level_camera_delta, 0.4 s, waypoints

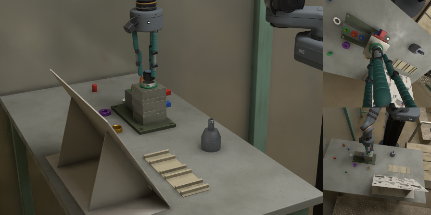R -52 537 1640, 1 100 0, 99 -1 13, 36. Camera 719, -1 38 93, 100 2 0

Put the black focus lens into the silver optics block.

R499511500499500501465
